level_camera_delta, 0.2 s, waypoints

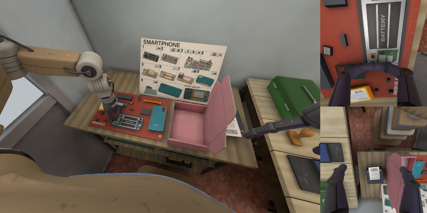R 290 267 94, 0 100 0, -97 0 25, 126, tips 0 -74 146, 0 74 147. L -228 530 330, 0 100 1, -23 1 -97, 0, tips 0 7 127, 0 -4 127. Base. Camera 543, 0 80 60, 100 0 0

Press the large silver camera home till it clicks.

R499500502 L500496502500500500500t500493499i500510497 B500500500
